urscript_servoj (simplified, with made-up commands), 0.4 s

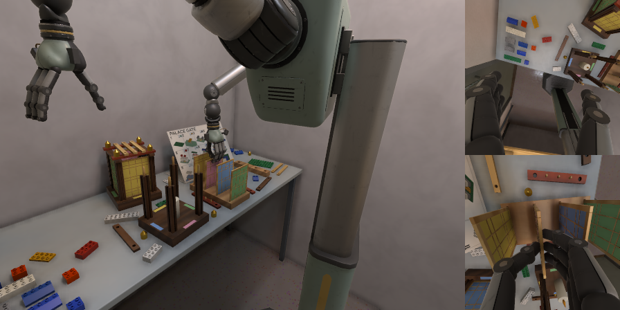R joints 91 46 -125 98 -57 1 -27, 468 -295 182, -10 2 -100, -97 21 10, 0, tips 0 -11 145, 23 7 147, 0 7 146, -23 7 147. L joints 140 46 -136 109 -73 28 -126, 503 312 497, 1 0 -100, 0 -100 0, 126, tips 0 76 145, 23 -74 147, 0 -74 147, -23 -74 147. Torso joints 916. Base. Camera -96 644 604, 42 -84 -34, -89 -46 4
right: servoj([1.5814, 0.7983, -2.1894, 1.7061, -1.0031, 0.0161, -0.4771])
right: rq_move(254)
right: set_thumb([0.000, -0.011, 0.145])
right: set_index([0.023, 0.007, 0.147])
right: set_middle([0.000, 0.007, 0.146])
right: set_ring([-0.023, 0.007, 0.147])
left: servoj([2.4484, 0.7956, -2.3759, 1.9021, -1.2694, 0.4964, -2.1983])
left: rq_move(0)
left: set_thumb([0.000, 0.076, 0.145])
left: set_index([0.023, -0.074, 0.147])
left: set_middle([0.000, -0.074, 0.147])
left: set_ring([-0.023, -0.074, 0.147])
set_torso([0.916])
set_base([0.000, 0.000, 0.0000])

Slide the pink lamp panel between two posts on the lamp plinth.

right: servoj([1.6330, 0.8247, -2.1708, 1.7536, -1.0552, 0.0325, -0.4606])
right: rq_move(255)
right: set_thumb([0.000, 0.002, 0.139])
right: set_index([0.023, 0.000, 0.144])
right: set_middle([0.000, 0.002, 0.144])
right: set_ring([-0.023, -0.001, 0.144])
set_base([0.000, 0.000, -0.0001])
